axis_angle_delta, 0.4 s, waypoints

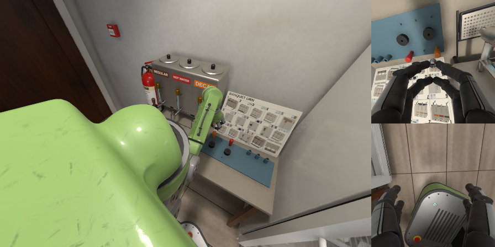R 224 -234 436, -3 -15 -99, -89 -45 9, 126, tips 18 -74 147, 18 74 147, -18 74 147, -18 -74 147. L 512 436 937, 35 6 -94, -21 98 -2, 9, tips 19 12 147, 18 -13 147, -18 -7 144, -18 7 145. Base. Head 58 46. Camera 74 70 1499, 37 59 -72, 85 -53 0

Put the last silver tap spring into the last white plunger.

right position: 0.0 0.0 0.0; thumb: 0.0 0.0 0.0; index: 0.0 0.0 0.0; middle: 0.0 0.0 0.0; ring: 0.0 0.0 0.0
left position: -4.9 7.9 2.3; rotation: 0.02 0.05 1.00 12.0; gripper: 0.0; thumb: 0.0 -0.5 -0.2; index: 0.0 0.7 -0.2; middle: 0.0 0.1 0.0; ring: 0.0 0.0 0.1
base: 0.0 0.0 0.1
head: -0.3 0.0
